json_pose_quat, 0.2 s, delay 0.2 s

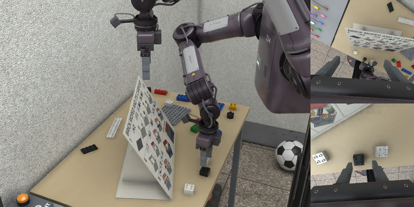R 280 -62 61, 0 0 -100, -43 -90 0, 49. L 484 -10 446, 0 0 -100, 0 -100 0, 110. Base. Camera 442 1041 902, 2 -87 -48, -100 -1 -1
{"right": {"position": [0.280, -0.062, 0.061], "rotation": [0.001, 0.976, -0.220, 0.000], "gripper": 0.049}, "left": {"position": [0.484, -0.010, 0.446], "rotation": [0.001, -1.000, 0.000, 0.001], "gripper": 0.110}, "base": [0.000, 0.000, 0.000]}

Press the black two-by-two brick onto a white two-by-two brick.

{"right": {"position": [0.282, -0.050, 0.050], "rotation": [0.000, 0.976, -0.219, -0.001]}, "left": {"position": [0.483, -0.011, 0.445]}}
